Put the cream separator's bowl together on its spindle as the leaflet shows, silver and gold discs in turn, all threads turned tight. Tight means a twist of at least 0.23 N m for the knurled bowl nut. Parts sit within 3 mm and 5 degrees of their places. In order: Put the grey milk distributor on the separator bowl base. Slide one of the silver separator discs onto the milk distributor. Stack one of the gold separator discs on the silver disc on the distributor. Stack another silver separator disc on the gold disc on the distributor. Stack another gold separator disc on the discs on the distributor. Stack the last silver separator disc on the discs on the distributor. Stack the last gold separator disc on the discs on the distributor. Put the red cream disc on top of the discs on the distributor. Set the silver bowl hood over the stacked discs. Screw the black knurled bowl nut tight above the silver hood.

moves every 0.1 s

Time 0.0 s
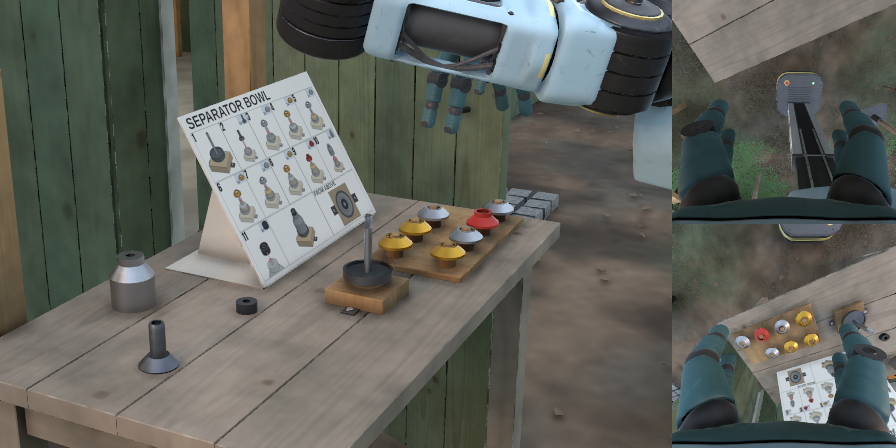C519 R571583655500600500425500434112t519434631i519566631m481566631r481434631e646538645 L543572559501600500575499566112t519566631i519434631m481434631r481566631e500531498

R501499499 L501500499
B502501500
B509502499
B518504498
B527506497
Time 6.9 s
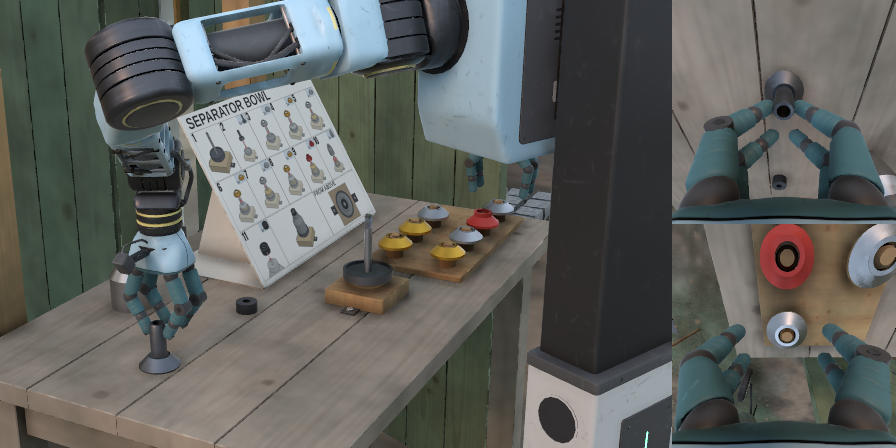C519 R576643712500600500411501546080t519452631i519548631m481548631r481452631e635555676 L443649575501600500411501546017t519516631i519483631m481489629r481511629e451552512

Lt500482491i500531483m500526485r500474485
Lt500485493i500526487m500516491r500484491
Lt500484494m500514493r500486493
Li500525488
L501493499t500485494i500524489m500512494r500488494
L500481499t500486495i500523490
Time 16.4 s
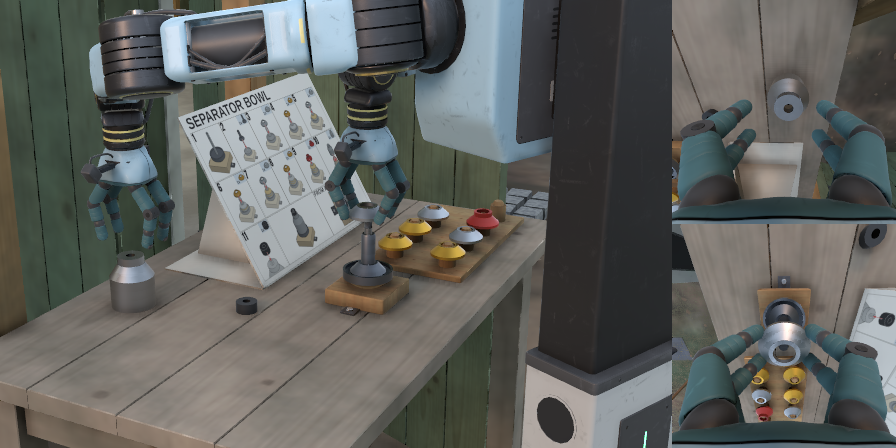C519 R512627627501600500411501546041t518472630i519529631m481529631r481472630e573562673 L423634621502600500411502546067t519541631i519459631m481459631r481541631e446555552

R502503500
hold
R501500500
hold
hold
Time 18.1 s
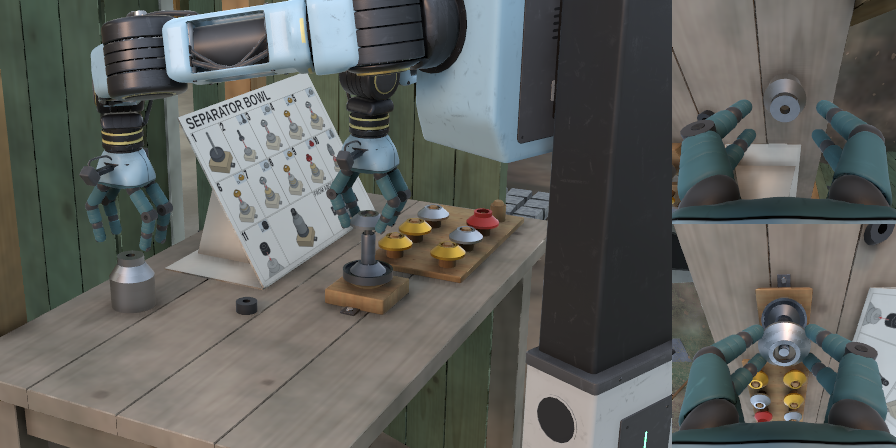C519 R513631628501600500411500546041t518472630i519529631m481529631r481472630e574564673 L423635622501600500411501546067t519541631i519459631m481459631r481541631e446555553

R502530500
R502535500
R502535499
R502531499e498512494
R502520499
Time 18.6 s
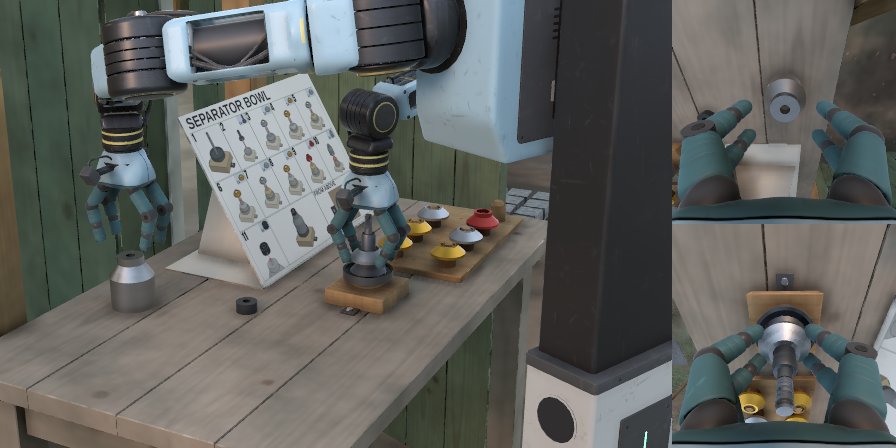C519 R513645628501600500411501546041t518472630i519529631m481529631r481472630e574570670 L423635622501600500411501546067t519541631i519459631m481459631r481541631e446555553

R501509500
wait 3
R502500500t500504500i500493499m500493499r500506499
Rt500501500i500501500m500501500r500501500
Rt500498500i500502500m500502500r500498500
R501497500t500496500i500504500m500504500r500496500
R503485504t500489500i500510500m500510500r500489500
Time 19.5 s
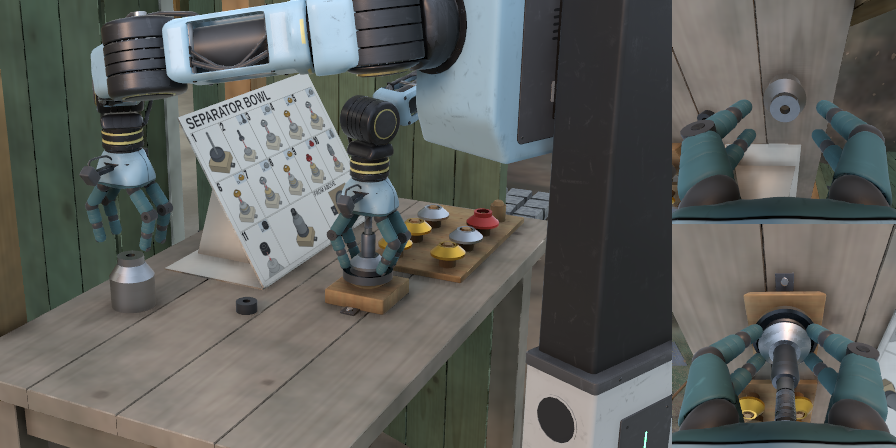C519 R513647628500600500411500546046t519470630i519532631m481532631r481470631e573571670 L423635622501600500411501546067t519541631i519459631m481459631r481541631e446555553

R506473510t500481500i500519500m500519500r500479500
R514469524t500485500i500515500m500515500r500484500
R521473538i500509500m500509500r500491500
R526481550t500498500
R527489556e542483519
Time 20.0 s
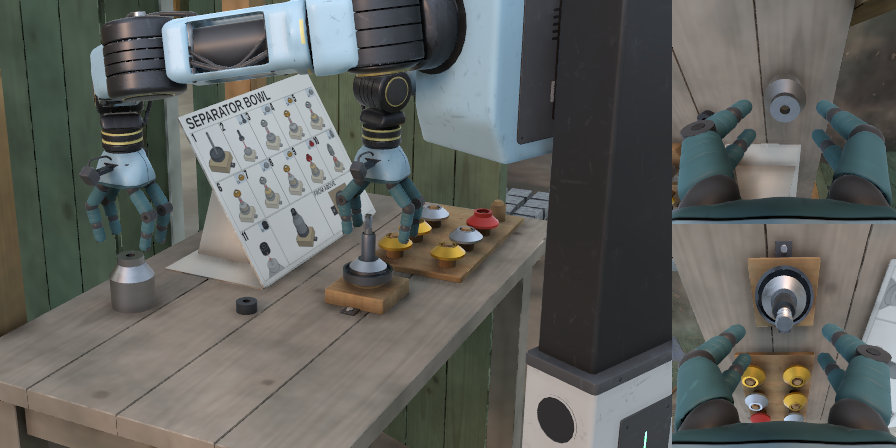C519 R519636640500600500411500546080t519452631i519548631m481548631r481452631e584564677 L423635622501600500411501546067t519541631i519459631m481459631r481541631e446555553

R525496559
R523501560
R522504560
R522506560
R521510558
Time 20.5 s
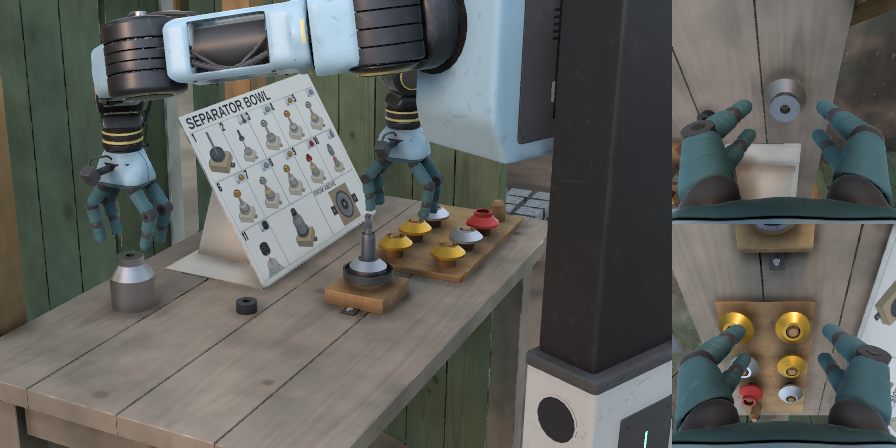C519 R528636666500600499411500546080t519452631i519548631m481548631r481452631e601560682 L423635622501600500411501546067t519541631i519459631m481459631r481541631e446555553

R520514555
R517518547
R514518537e506500500
R509513522e502500500
R505506510
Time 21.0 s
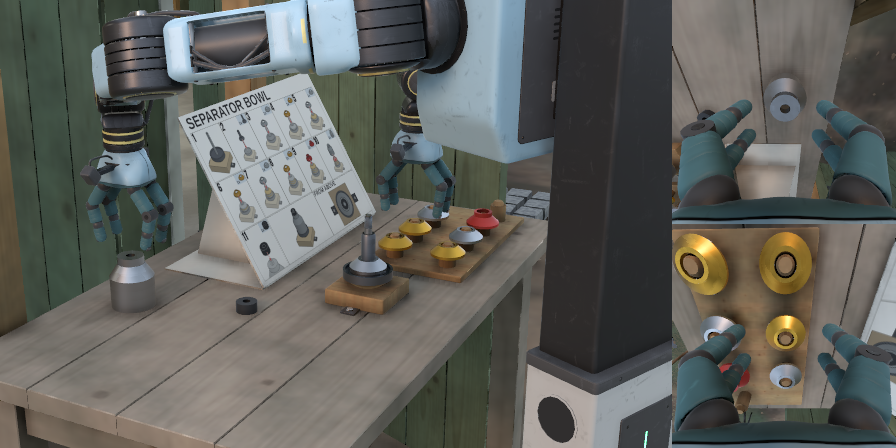C519 R535643685500600499411501546080t519452631i519548631m481548631r481452631e606560682 L423635622501600500411501546067t519541631i519459631m481459631r481541631e446555553

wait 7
R500499499
hold
hold
hold
R500510499t500513500i500488500m500488500r500512500
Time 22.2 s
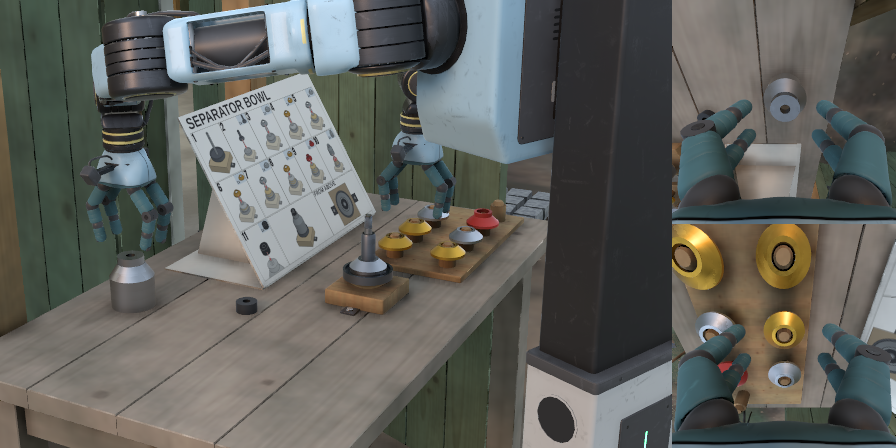C519 R535644685500600500411500546080t519452631i519548631m481548631r481452631e606560682 L423635622501600500411501546067t519541631i519459631m481459631r481541631e446555553

R500521499
R500526499t500512500i500488500m500488500r500512500
R500523499t500511500i500488500m500488500r500512500
R501514499t500505500i500495500m500495500r500505500
R501507499t500505500i500495500m500495500r500505500
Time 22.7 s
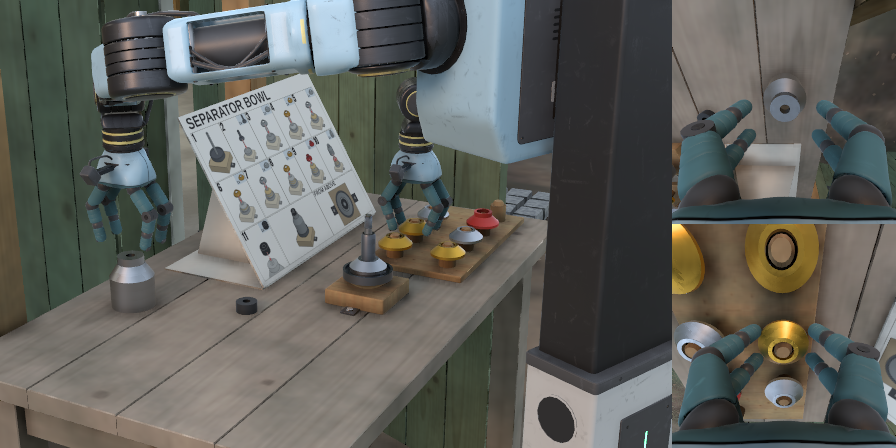C519 R535652685501600500411501546046t519470631i519532631m481532631r481468631e604564681 L423635622501600500411501546067t519541631i519459631m481459631r481541631e446555553

Ri500496499m500496499r500504499
R501500499t500509498i500485497m500485497r500515497
Rt500516496i500476493m500475493r500524493
Ri500476493m500475493r500525493
Rt500512497i500482495m500480495r500520495
Rt500509498i500486496m500484496r500515496
Rt500506499i500489498m500488498r500511498
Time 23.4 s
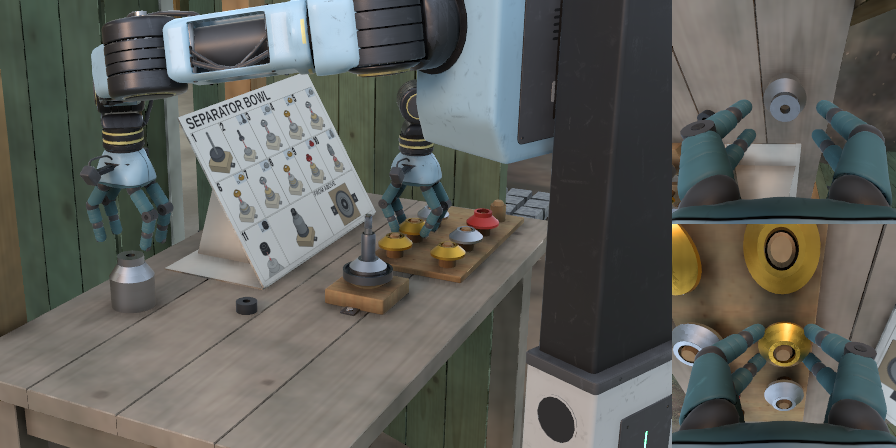C519 R535653685500600500411500546039t519473631i519528631m481529631r481471631e604565681 L423635622501600500411501546067t519541631i519459631m481459631r481541631e446555553

Rt500505499i500492498m500490498r500509498
R501493499t499503500i500494499m500492499r500507499
R501481499i500495499m500493499r500506499
R500466498
R499453496
R496449486t500504499e504478505
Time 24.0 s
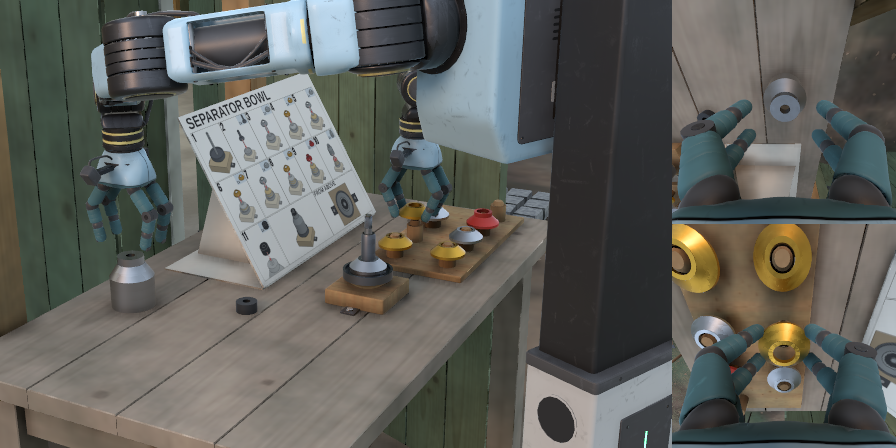C519 R535643685500600500411500546041t518472631i519529631m481530631r481471631e606561682 L423635622501600500411501546067t519541631i519459631m481459631r481541631e446555553

R490451472
R485460458
R481471448
R479479442
R478483440i500494499m500492498r500508498
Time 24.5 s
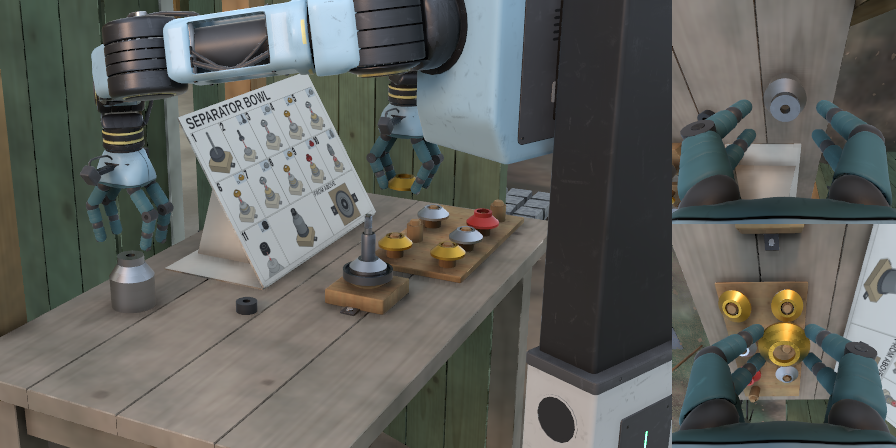C519 R528627668500600500411500546041t519472631i519529631m481530631r481471631e601556683 L423635622501600500411501546067t519541631i519459631m481459631r481541631e446555553

R478485439
R478486439e459501492
R478489438t500505499i500493499e456500489
R478493439m500491499r500509499e454503485
R480502443i500492499e456507482
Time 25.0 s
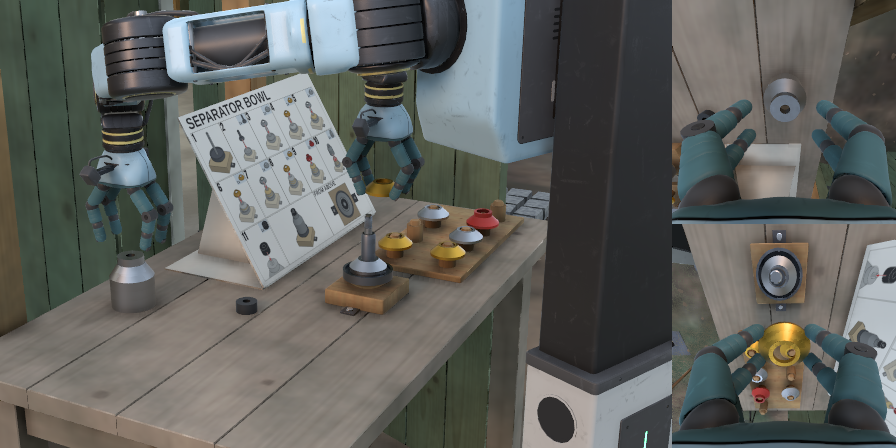C519 R518622641501600500411500546040t519472631i519529631m481530631r481471631e583556679 L423635622501600500411501546067t519541631i519459631m481459631r481541631e446555553

R483515453m500490498r500509498
R489525467
R496530482i500493498m500491498r500508498
R500525493
R502515499
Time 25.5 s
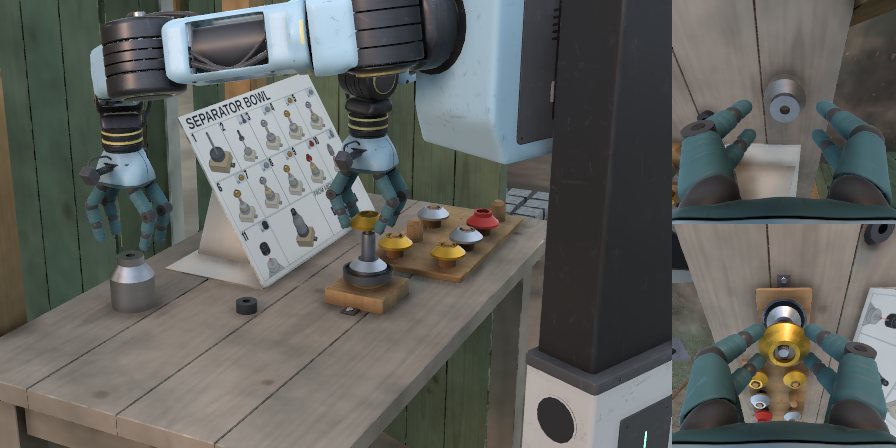C519 R513631628501600500411501546040t519472631i519529631m481530631r481471631e573562673 L423635622501600500411501546067t519541631i519459631m481459631r481541631e446555553

hold
hold
R501500500
hold
hold
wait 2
